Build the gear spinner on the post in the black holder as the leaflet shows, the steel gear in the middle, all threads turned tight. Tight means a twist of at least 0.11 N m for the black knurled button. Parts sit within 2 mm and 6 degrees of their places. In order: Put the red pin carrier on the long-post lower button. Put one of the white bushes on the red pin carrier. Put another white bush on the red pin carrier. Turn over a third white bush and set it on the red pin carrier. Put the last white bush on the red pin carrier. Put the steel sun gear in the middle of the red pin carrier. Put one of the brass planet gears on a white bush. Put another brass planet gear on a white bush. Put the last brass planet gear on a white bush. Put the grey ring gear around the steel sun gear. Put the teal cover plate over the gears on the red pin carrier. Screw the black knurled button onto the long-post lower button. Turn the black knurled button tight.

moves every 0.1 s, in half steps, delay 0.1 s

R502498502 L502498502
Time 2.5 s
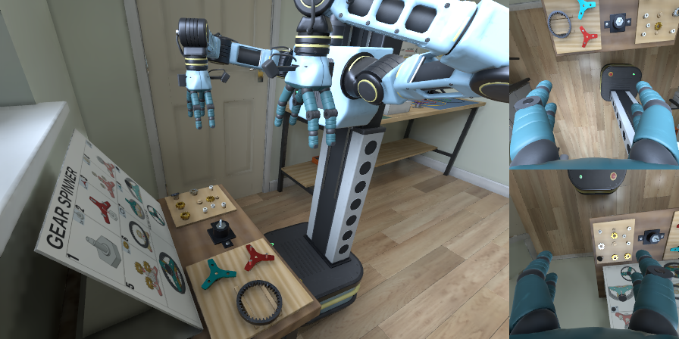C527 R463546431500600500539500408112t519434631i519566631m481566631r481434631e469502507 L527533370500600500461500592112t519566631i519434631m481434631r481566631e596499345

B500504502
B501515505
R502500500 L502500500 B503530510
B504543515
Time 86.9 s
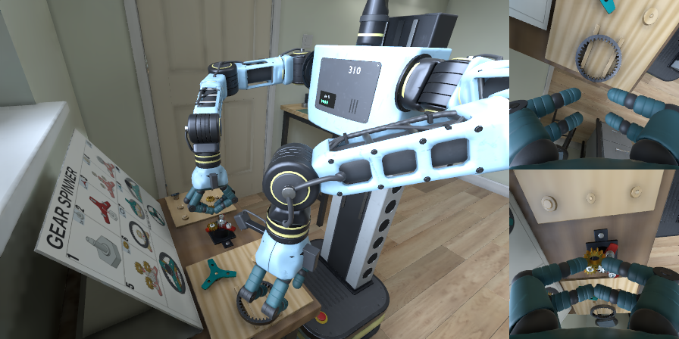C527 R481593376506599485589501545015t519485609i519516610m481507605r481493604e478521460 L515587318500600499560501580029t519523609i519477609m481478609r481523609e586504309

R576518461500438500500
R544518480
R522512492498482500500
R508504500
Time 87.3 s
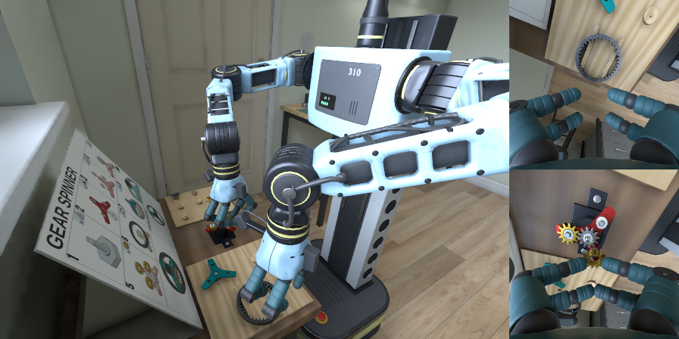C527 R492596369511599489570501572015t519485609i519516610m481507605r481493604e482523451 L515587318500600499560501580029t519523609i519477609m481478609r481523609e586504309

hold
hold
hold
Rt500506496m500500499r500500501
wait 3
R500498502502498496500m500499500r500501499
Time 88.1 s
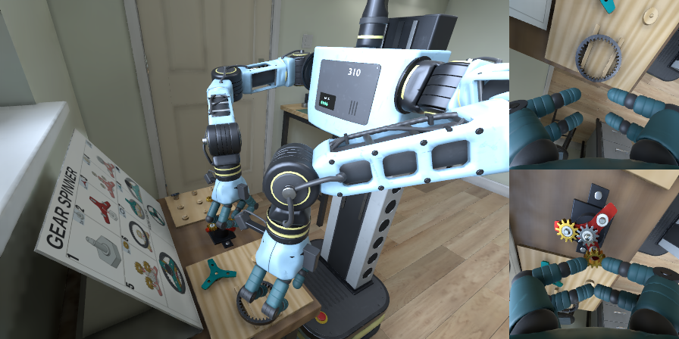C527 R493596369511599488568501573015t519485609i519516610m481507604r481492605e482524451 L515587318500600499560501580029t519523609i519477609m481478609r481523609e586504309

R498500502504496494500
R498502502504494492500
R498506504504494492500
R500508504
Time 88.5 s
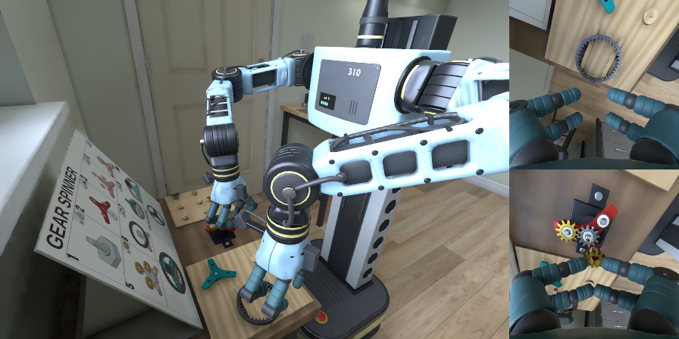C527 R492596369514598490567498574015t519485609i519516610m481507604r481493605e483525450 L515587318500600499560501580029t519523609i519477609m481478609r481523609e586504309

R500510504
R502512504
R502514502
hold
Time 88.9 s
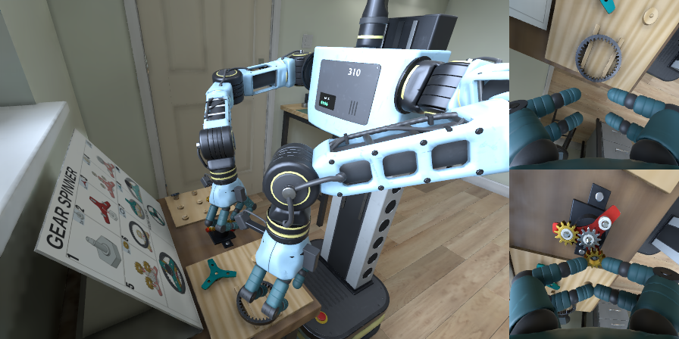C527 R492598370516598491566496575015t519485609i519516610m481507604r481493605e483526449 L515587318500600499560501580029t519523609i519477609m481478609r481523609e586504309

hold
hold
hold
hold
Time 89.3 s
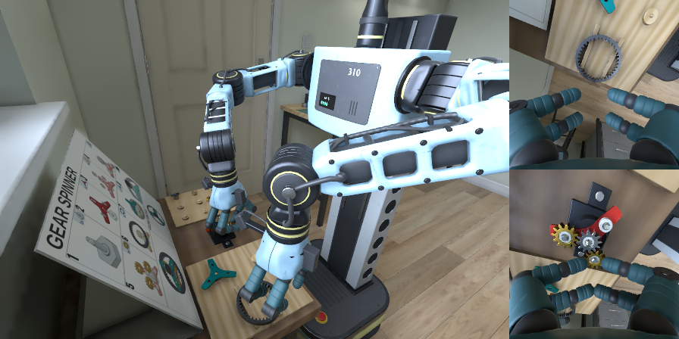C527 R492599370516598491566496575015t519485609i519516610m481507604r481493605e483526449 L515587318500600499560501580029t519523609i519477609m481478609r481523609e586504309

hold
hold
hold
hold
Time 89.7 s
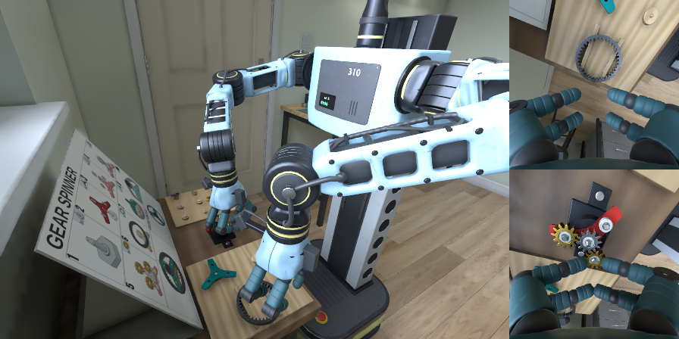C527 R492599369516598491566496575015t519485609i519516610m481507604r481493605e483526449 L515587318500600499560501580029t519523609i519477609m481478609r481523609e586504309

hold
hold
hold
hold
hold
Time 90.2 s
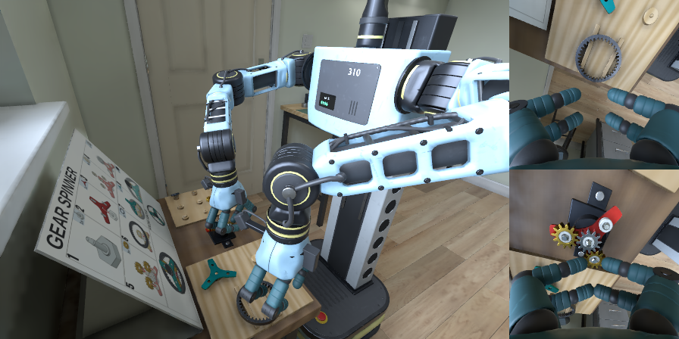C527 R492599369516598491566496575015t519485609i519516610m481507604r481493605e483526449 L515587318500600499560501580029t519523609i519477609m481478609r481523609e586504309

Rt500503498i500494497 L492508510500516500500t500509506i500490507m500490507r500510507
R500496504t500501500i500501500r500499500 L480518518500536500500t500519517i500478521m500477521r500522521
R500484504t500498500i500502500m500502500r500498500 L462536530500564500500t500527520i500476520m500475520r500524520e446512513
R498470506498504500500t500495500i500505500m500505500r500496500 L452550541502584500500e430518519
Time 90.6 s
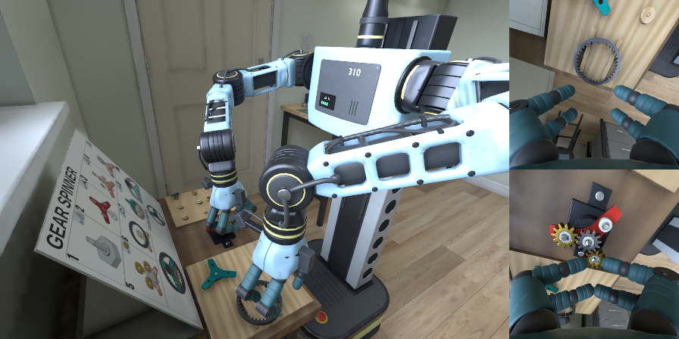C527 R492599370516598491566496575016t519485609i519517610m481507604r481492605e483526449 L513589319500600499568501573057t519537622i519464623m481464623r481536623e585505310

R490464516498524502500t500493500i500506500m500511502r500490502 L456558536502576500500i500489505m500489505r500511505
R480468530498550502500i500504500m500511503r500489503 L468558528502558500500
R467482546498576502500m500509504 L482542518
R459492556498596502500m500506503r500495502e473484570
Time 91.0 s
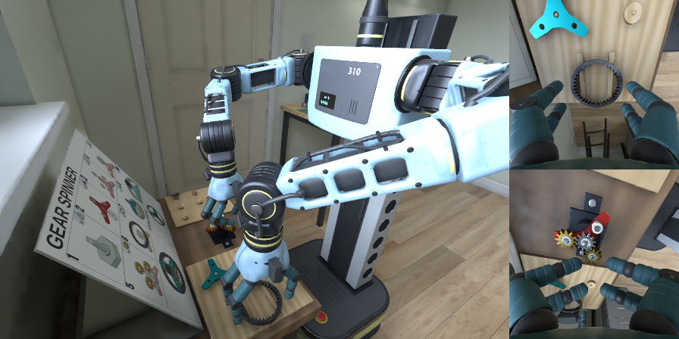C527 R491594372513598488576498565027t519478610i519522610m481517607r481483607e481524452 L507597324501600500590499543087t519552631i519449631m481449631r481551631e575508312

R453502567498606502500i500500499r500497501e475486574
R451506571498612502500r500498501e479486574
R449506575498612502500e483490574
R449506577498614502500e487490572
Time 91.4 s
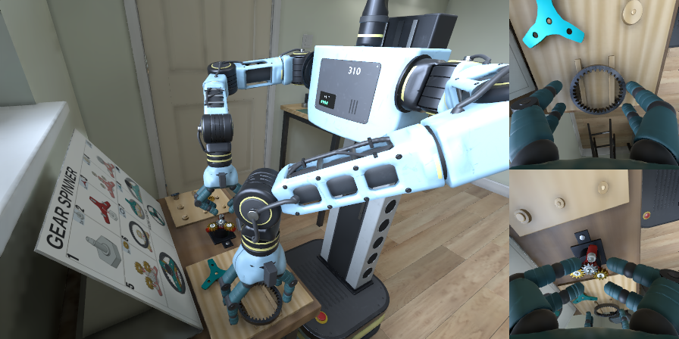C527 R483595381503598482599500515028t519478610i519522609m481521609r481479609e477521464 L506599325500600500592500539087t519552631i519448631m481448631r481551631e573509313

R449506579496614502500e491494570
R449508583496614502500e495498564
R451508587496614502500e497496566
R451508589498614502500
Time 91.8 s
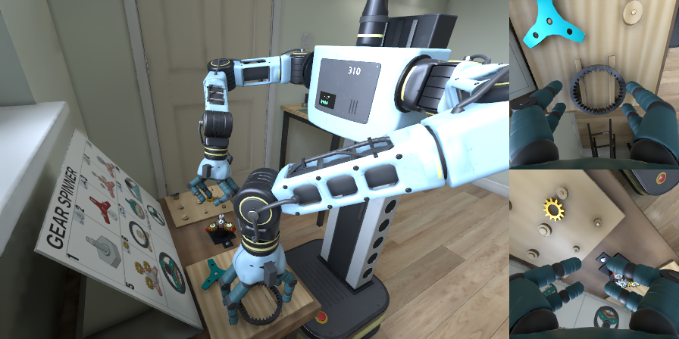C527 R475596393491598482590500457028t519478610i519522609m481521609r481479609e475520475 L506599325500600500592500539087t519552631i519448631m481448631r481551631e573509313

R455512586498610502500
R459516582498604502500
R471526564498580502500
R481532546500556502500
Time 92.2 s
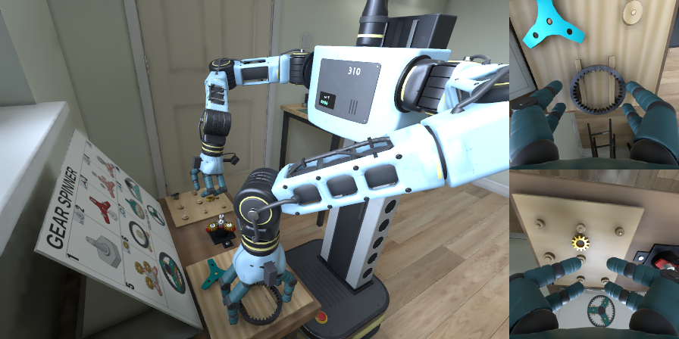C527 R467598406481598488552500415028t519478610i519522609m481521609r481479609e475520485 L506599325500600500592500540087t519552631i519448631m481448631r481551631e573509313

R490526526
R496516512500514500500
hold
R502502502500502500500
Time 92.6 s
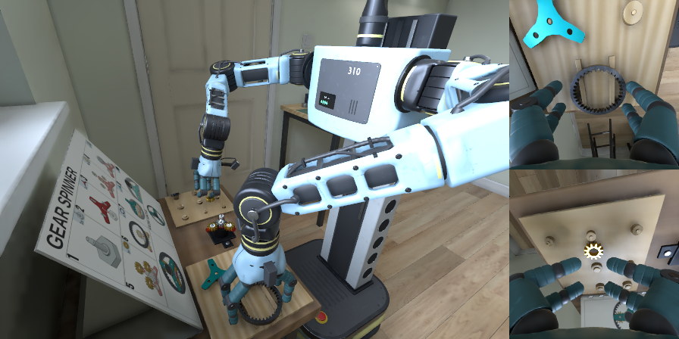C527 R465602410479597492536500407028t519478610i519522609m481521609r481479609e476523487 L506599325500600500592500540087t519552631i519448631m481448631r481551631e573509313

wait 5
L502500500
hold
hold
R500508502 L508504504
R500516502 L510508510
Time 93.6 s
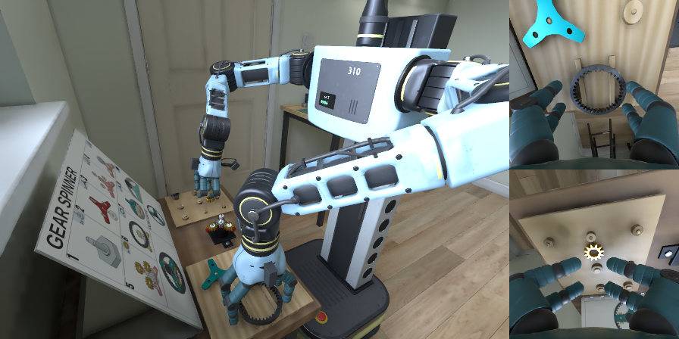C527 R465602410479597492535500406028t519478610i519522609m481521609r481479609e476523487 L506599325500600500592500539087t519552631i519448631m481448631r481551631e573509313

R500524502 L510516510
R502524500 L508520508
R502518500
hold
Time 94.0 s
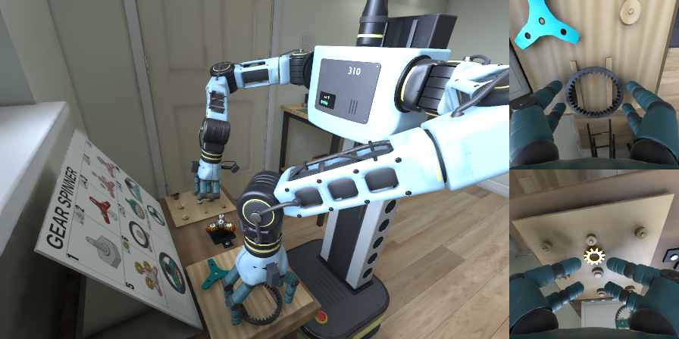C527 R465605411479597492535500406028t519478610i519522609m481521609r481479609e476524487 L507601326500600500592500539087t519552631i519448631m481448631r481551631e574510313

hold
hold
hold
Rt500505499i500490500m500495500r500505500 Lt500495500i500505500m500505500r500495500
hold
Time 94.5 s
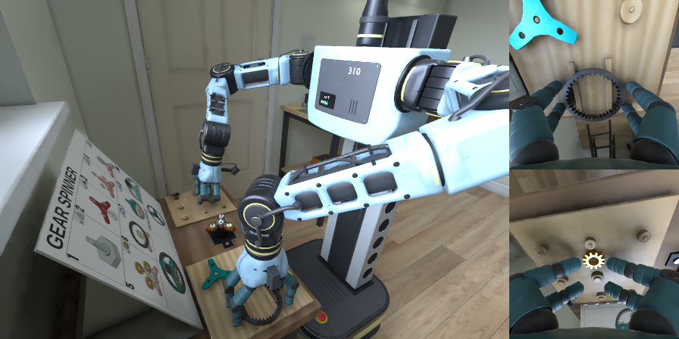C527 R465606410479597492535500406028t519478610i519522609m481521609r481479609e476525486 L507603326500600500592500539087t519552631i519448631m481448631r481551631e573511313

Rt500505500i500495500m500495500r500505500 Lt500495500m500505500r500495500
Rt500505500m500495500r500505500 Lt500495498i500505500m500505500r500495499
Rt500499500i500501500m500495500r500505500 Li500505498m500505497r500495497
Rt500502498i500495497m500497498r500503498 Lt500498500i500502500m500502500r500498500
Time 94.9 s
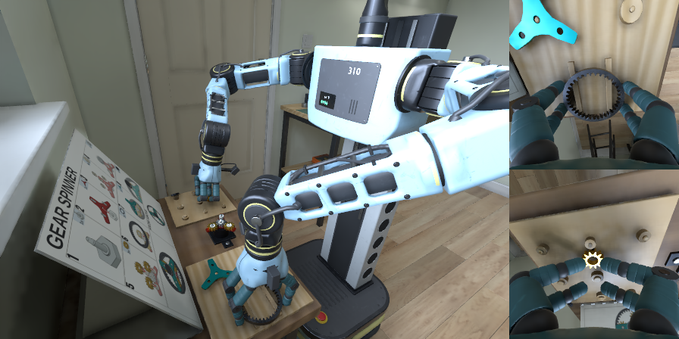C527 R465606410479597492535500406016t519483609i519515609m481515609r481484609e476525486 L508603326500600500592500540077t519546630i519453631m481453631r481546631e573511313

Rt500505496i500489494m500494495r500507495 Lt500493502i500510501m500510501r500491501
Rt500508496i500487493m500492494r500509494 Lt500487502i500518501m500518501r500483501
Rt500506497i500490495m500496497r500504497 Lt500487500i500519500m500519500r500482500
Rt500505498i500492496m500500501r500499501 Lt500486499i500521499m500520499r500481499
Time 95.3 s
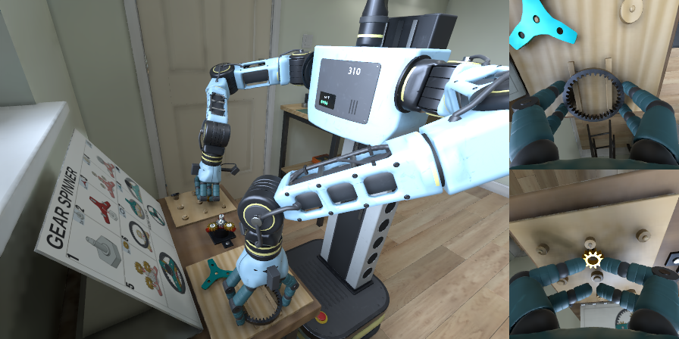C527 R465606410479597492535500406015t519483609i519515609m481509605r481491605e476525486 L508603326500600500592500540074t519545631i519454631m481455631r481544631e573511313

Rt500506497i500491495m500501501r500499501 Lt500485499i500523498m500523498r500479498
Rt500507496i500490494m500499500 Li500524498r500479498
Ri500488493m500498499r500502499
Rt500508495i500487492m500497498r500503498
hold
R500496502 L500494502
R500488502 L500488502
R500470502 L502470500
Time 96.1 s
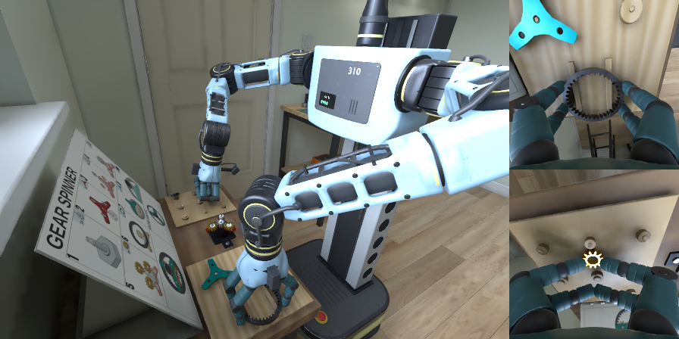C527 R465606410479597492535500406015t519483609i519515609m481507604r481493604e476525486 L508603326500600500592500540074t519544631i519454631m481455631r481543631e573511313

R502444502t500506497i500490494m500502501r500498501 L506446494
R506430492500518500500t500504498i500493496m500504503r500496503e496470494 L510440484
R512430478502548500500r500496502e494472464 L518450474
R520446462502578498500t500505497i500492495m500501501r500499501 L518472472
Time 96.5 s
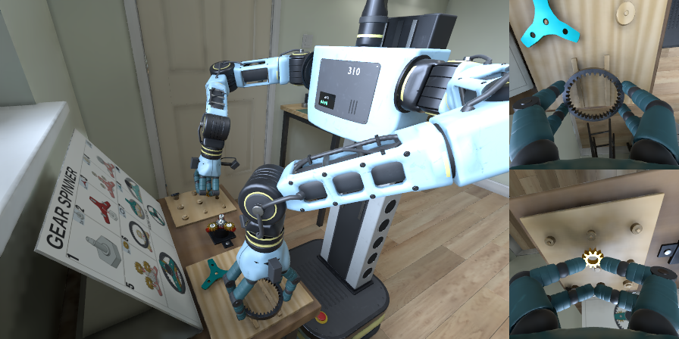C527 R465599410479597492534500406015t519483609i519514610m481508605r481492605e476522488 L508597325500600500592500540074t519544631i519454631m481455631r481543631e576508312

R525468450504600498500t500506497i500491494m500499499r500501499 L514488478
R531484444504610496500t500506496i500490493m500498498r500503498
R535494444504614498500t500507496i500489492m500497498r500503498 L504496496498500500500
R539498444502616498500t500508495i500488491m500497498r500503498e517520398
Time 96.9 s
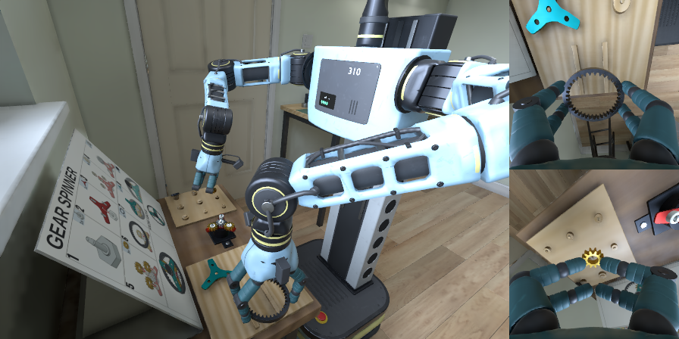C527 R468593404479598504489502401015t519483609i519514610m481509606r481491606e475521476 L510593321500600501592500540074t519544631i519454631m481455631r481543631e579507311

R543498442502616498500m500497498e523520400
R545498440502616498500i500487491e527518406
R545498440502614498500
R541506448502600498500
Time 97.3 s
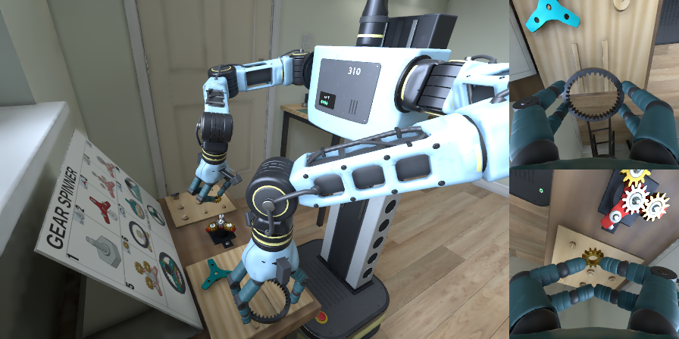C527 R474593395487598516434504425015t519483609i519514610m481507604r481493604e478524461 L510593321500600500592500540074t519544631i519454631m481455631r481543631e579507311

R534514460502576500500
R522518476502550500500
R512514488
Li501523498m501522498
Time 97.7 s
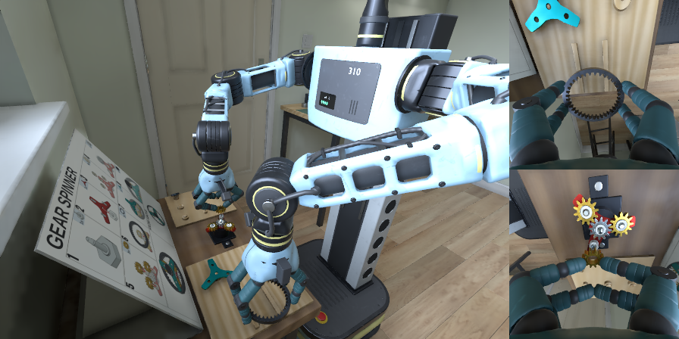C527 R480594388497597522407506463015t519483609i519514610m481506604r481493604e483528451 L510593321500600500592500540074t519544631i519454631m481455631r481543631e580507311

Rt500506497i500490493m500502501r500499501
Rt500504499i500493495m500504503r500496503
R502500502498500500500t500504498r500496502
hold
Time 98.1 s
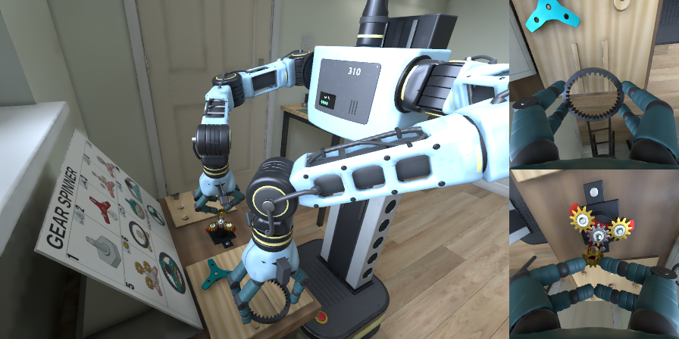C527 R481595387498597522406506468015t519483610i519514610m481508605r481492605e483528450 L510593321500600500592500540074t519544631i519454631m481455631r481543631e579507311

Rm500501500r500499500
Li501523498m501522498r501480498
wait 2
R500498502504498504500
R500498500506496506500
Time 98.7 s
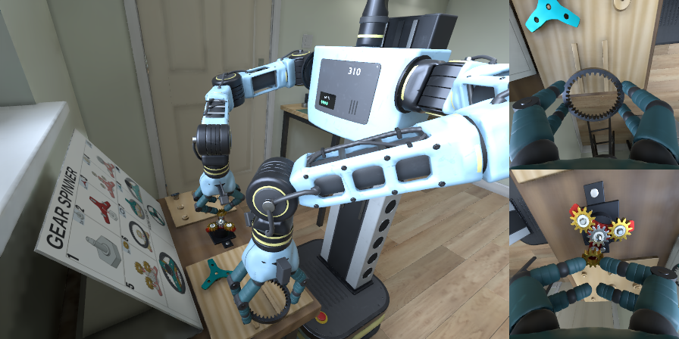C527 R481596387498598522406506468015t519483610i519514610m481510606r481489606e483528451 L510593321500600500592500540074t519544631i519454631m481455631r481543631e580507311

R500500498508496508500
R500504498506496508500
R500506500 Li501522499m501522499r501480499
R500508502
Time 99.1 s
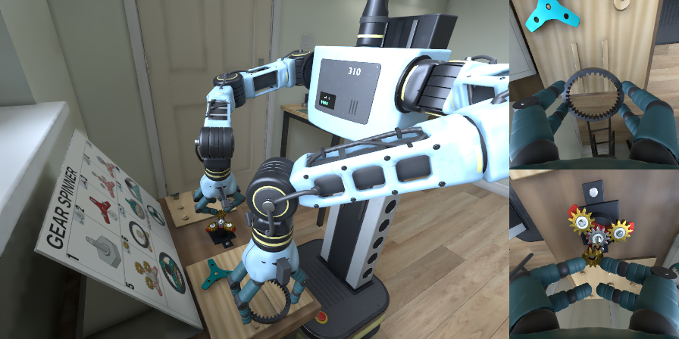C527 R481596386494597525406503466015t519483610i519514610m481510606r481489606e484528448 L510593321500600500592500540074t519544631i519454631m481455631r481543631e580507311

R500512504 Li501523499m501522499r501480499
R500514504 Li501523498m501522498r501480498
Lt499485499i501524498m501523498r501479498
hold
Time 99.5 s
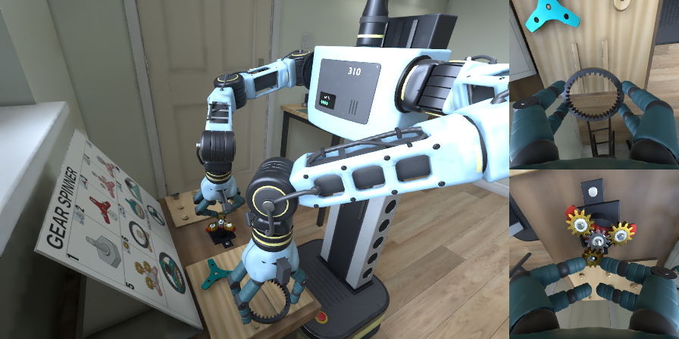C527 R480598387493596526406503465015t519483610i519514610m481510606r481489606e485529448 L510593321500600500592500540074t519544631i519454631m481455631r481543631e579507311

Li501524498m501523498r501479498
Li501524498m501523498r501479498
Li501524498m501523498r501479498
Li501524498m501523498r501479498
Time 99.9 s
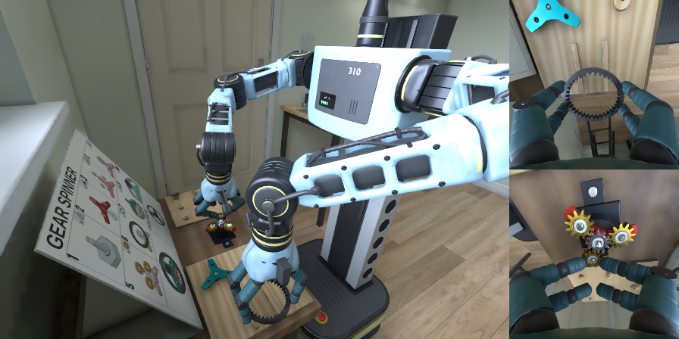C527 R480598387493596526406503465015t519483610i519514610m481510606r481489606e485529448 L510593321500600500592500540074t519544631i519454631m481455631r481543631e579507311

Rt500503498i500495496 Li501524498m501523498r501479498
Rt500501499i500498499 Li501524498m501523498r501479498
Rt500499500i500501500m500501500r500499500 Li501524498m501523498r501479498
Rt500497500i500504500m500503500r500497500 Li501524498m501523498r501479498
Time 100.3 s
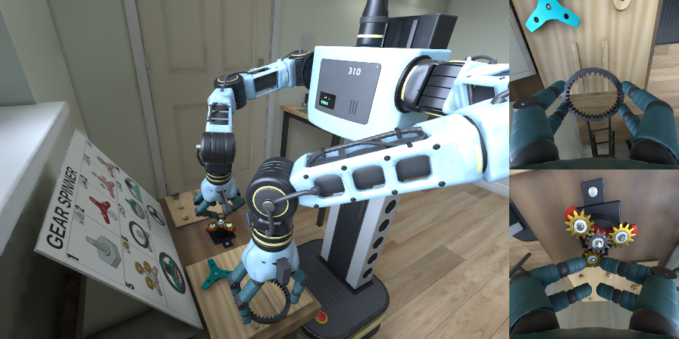C527 R480598387493596526406503465015t519483610i519514610m481510606r481489606e485529448 L510593321500600500592500540074t519544631i519454631m481455631r481543631e579507311

Rt500494500i500506500m500506500r500494500 Li501524498m501523498r501479498
Rt500496500i500507500m500509502r500492502 Li501524498m501523498r501479498
Rm500508502r500493502 Li501524498m501523498r501479498
Rr500495502 Li501524498m501523498r501479498
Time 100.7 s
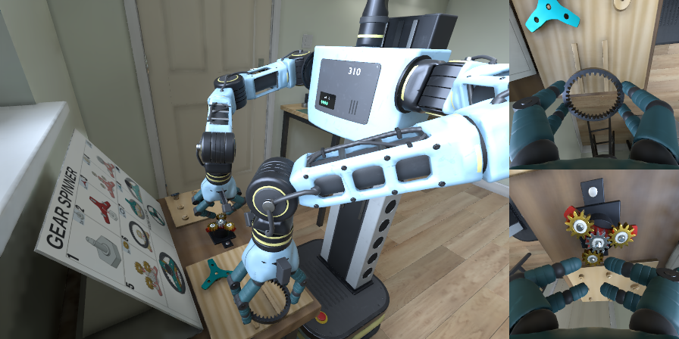C527 R480598387493596526406503465026t519478610i519520610m481517607r481483607e485529448 L510593321500600500592500540074t519544631i519454631m481455631r481543631e579507311

R502496502i500501499m500503501r500497501 Li501524498m501523498r501479498
R502482502m500502501r500498501 Li501524498m501523498r501479498
R500462504 Li501524498m501523498r501479498
R494434512 Li501524498m501523498r501479498
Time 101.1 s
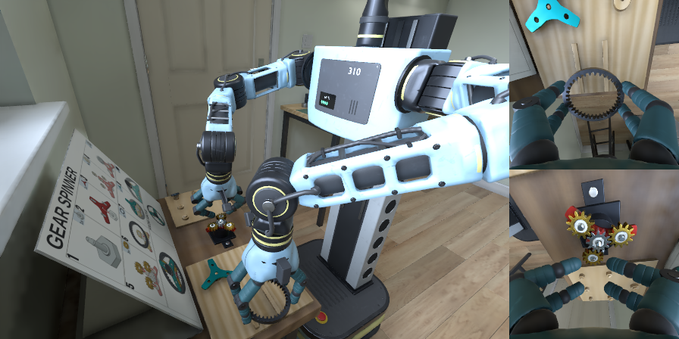C527 R480597386493596526406503465028t519478610i519522609m481521609r481479609e485529448 L510593321500600500592500540074t519544631i519454631m481455631r481543631e579507311

R482418526t500501499e478458526 L500498506500502500500i501524498m501523498r501479498
R459430556e469462552 L492498518500510500500i501524498m501523498r501479498
R433456589e463470580 L484498536502520500500i501524498m501523498r501479498
R413480613e463482602 L469496566502534502500i501524498m501523498r501479498
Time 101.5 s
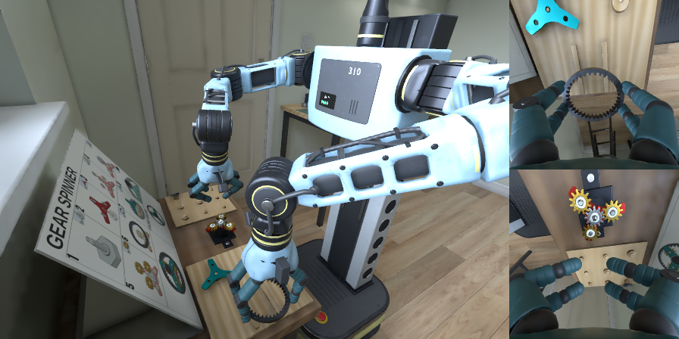C527 R477587391493597525406502465027t519479609i519522609m481521609r481479609e482524452 L510593322500600500593500537074t519544631i519454631m481455631r481543631e579507311

R405492625e469488612 L455494592502548502500i501524498m501523498r501479498
R403496627e477492612 L445494613504560502500i501524498m501523498r501479498
R403498627e485490608 L439494623504566502500i501524498m501523498r501479498
R403500625e491490596 L439494627506568504500i501524498m501523498r501479498
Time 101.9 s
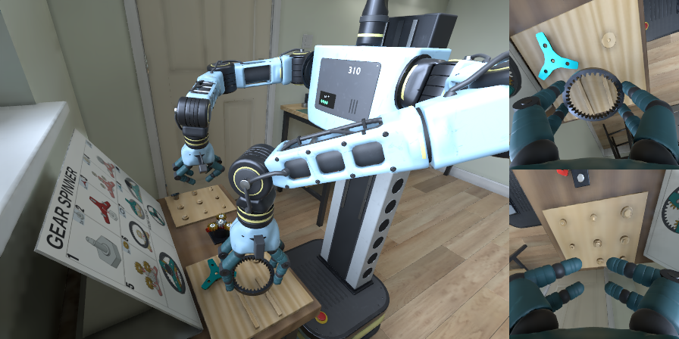C527 R462585409493597525406502465027t519479609i519522609m481521609r481479609e476521469 L503593335500600501599500513074t519544631i519454631m481455631r481543631e572507314

R409498621e497490590 L439494629506568504500i501524498m501523498r501479498
R423498603e501492572 L439494629506568504500i501524498m501523498r501479498
R443498579 L439494629504568504500i501524498m501523498r501479498
R465498550 L441494627504566504500i501524498m501523498r501479498e421514571
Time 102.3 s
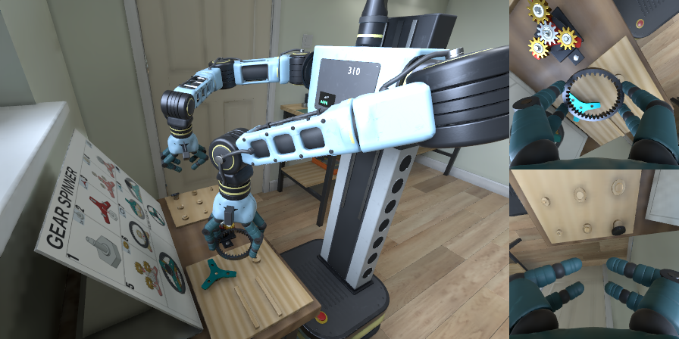C527 R449585426493597525406503465027t519479609i519522609m481521609r481479609e475520484 L493592354500600504597501477074t519544631i519454631m481455631r481543631e559508321

L447496621504562504500i501524498m501523498r501479498e427516573
L459506594504548504500i501524498m501523498r501479498e441520563
L473516566504532502500i501524498m501523498r501479498e461520546
L486516536502518502500i501524498m501523498r501479498
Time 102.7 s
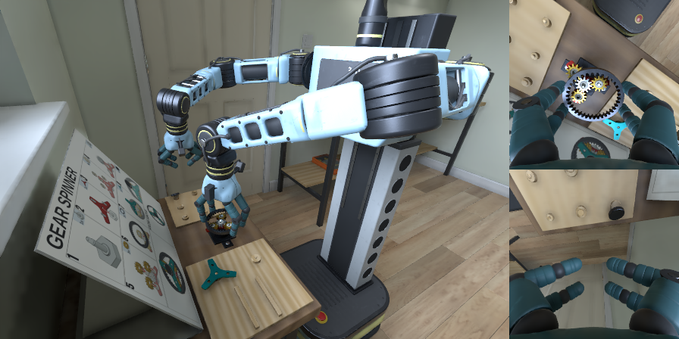C527 R445585431493596525406503465027t519479609i519522609m481521609r481479609e476519488 L484593373500600506585503447074t519544631i519454631m481455631r481543631e546511333

Li501524498m501523498r501479498
Li501524498m501523498r501479498
Li501524498m501523498r501479498
Li501524498m501523498r501479498
Li501524498m501523498r501479498
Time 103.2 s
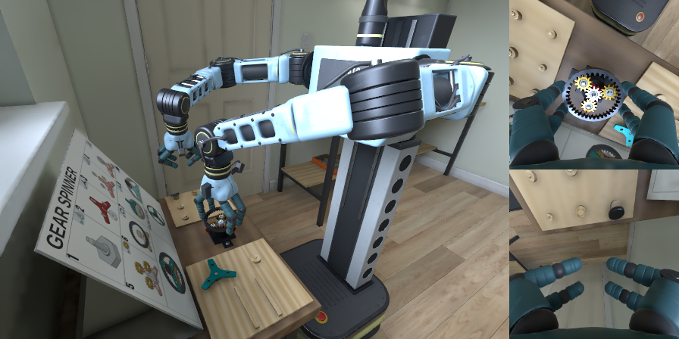C527 R445585431493596526406503465027t519479609i519522609m481521609r481479609e476519488 L483594375500600507582504444074t519544631i519454631m481455631r481543631e545512335

Li501524498m501523498r501479498
Li501524498m501523498r501479498
Li501524498m501523498r501479498
Li501524498m501523498r501479498
Li501524498m501523498r501479498
Li501524498m501523498r501479498
Li501524498m501523498r501479498
Li501524498m501523498r501479498
L502498500498502500500i501524498m501523498r501479498
L502498500494504500500i501524498m501523498r501479498
L502498502490506498500i501524498m501523498r501479498
L502498502488506496500i501524498m501523498r501479498
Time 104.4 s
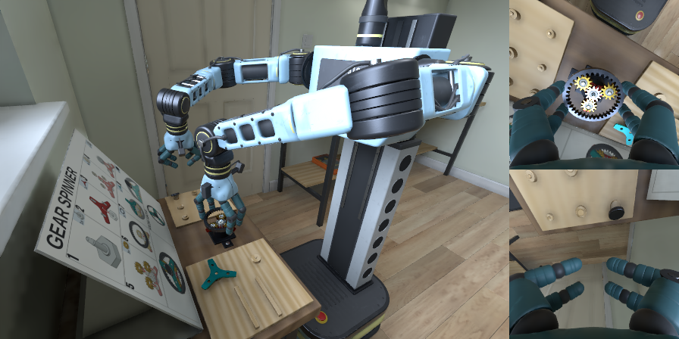C527 R445585431493596526406503465027t519479609i519522609m481521609r481479609e476519488 L483594375500600505582503443074t519544631i519454631m481455631r481543631e545512335

L502500504488506496500i501524498m501523498r501479498
L502506502i501524498m501523498r501479498
L502508502494504500500i501524498m501523498r501479498
L502510500i501524498m501523498r501479498
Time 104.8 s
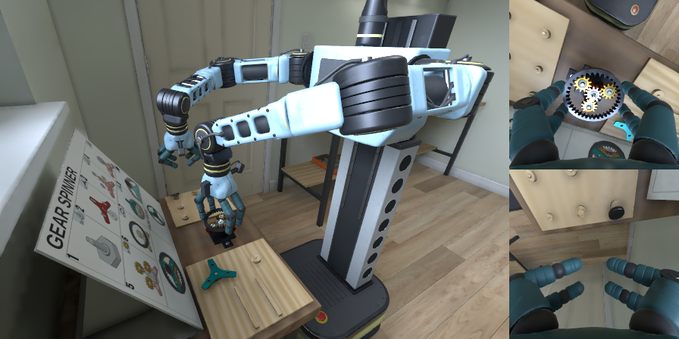C527 R445585431493596526406503465027t519479609i519522609m481521609r481479609e476519488 L483595375502600499580498440074t519544631i519454631m481455631r481543631e543511338

L502510500i501524498m501523498r501479498
L502512500i501524498m501523498r501479498
L502510500i501524498m501523498r501479498
Li501524498m501523498r501479498
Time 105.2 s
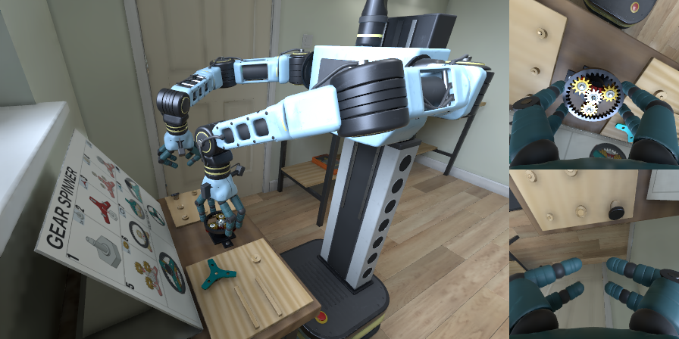C527 R445585431493596526406503465027t519479609i519522609m481521609r481479609e476519488 L483597375502600498580498440074t519544631i519454631m481455631r481543631e542512339

Li501524498m501523498r501479498
Li501524498m501523498r501479498
Li501524498m501523498r501479498
Li501524498m501523498r501479498
Li501524498m501523498r501479498
Li501524498m501523498r501479498
Li501524498m501523498r501479498
L504498498i501524498m501523498r501479498
Li501524498m501523498r501479498
Li501524498m501523498r501479498
